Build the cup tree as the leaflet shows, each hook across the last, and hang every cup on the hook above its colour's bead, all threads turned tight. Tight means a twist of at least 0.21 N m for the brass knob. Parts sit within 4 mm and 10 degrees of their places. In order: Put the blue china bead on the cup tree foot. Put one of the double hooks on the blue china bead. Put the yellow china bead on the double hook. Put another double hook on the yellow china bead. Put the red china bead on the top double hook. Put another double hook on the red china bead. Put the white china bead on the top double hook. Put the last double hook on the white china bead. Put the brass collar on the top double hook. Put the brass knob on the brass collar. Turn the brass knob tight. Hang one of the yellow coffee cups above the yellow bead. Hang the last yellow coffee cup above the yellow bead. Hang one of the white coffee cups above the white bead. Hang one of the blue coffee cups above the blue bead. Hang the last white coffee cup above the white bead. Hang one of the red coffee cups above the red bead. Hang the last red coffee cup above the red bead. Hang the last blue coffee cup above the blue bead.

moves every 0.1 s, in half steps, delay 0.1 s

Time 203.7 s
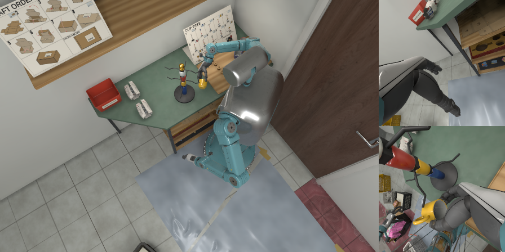C569 R508906488503530405453585525051t515514624i524580625m507580625e591872535 L488963360500600500589500454096t515512623i521394624m504394625e554870313

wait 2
R500500500
hold
R500502500500502500500
R498504501498504501500
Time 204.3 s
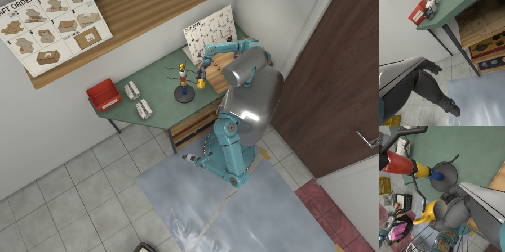C569 R507906488502529404454585525051t515514624i524580625m507580625e591872535 L488963360500600500589500454096t515512623i521394624m504394625e554870313

R489510502497506499500
R479518505
R470522506
R468524507
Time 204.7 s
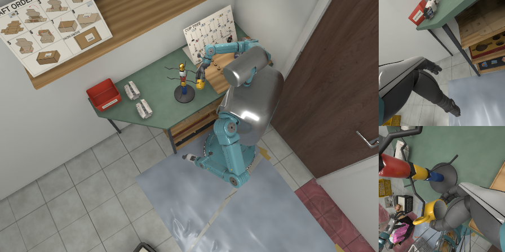C569 R504909488499528404455586525051t515514624i524580625m507580625e588874533 L488963360500600500589500454096t515512623i521394624m504394625e554870313

R470522506501500502500
R476520504
R483518504
R489516502
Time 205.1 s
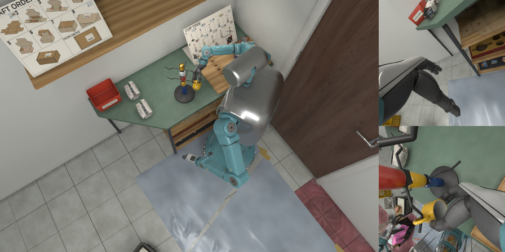C569 R498913489499528404455586525051t515514624i524580625m507580625e583876531 L488963360500600500589500454096t515512623i521394624m504394625e554870313

R496512501
R497506499
hold
R500500500
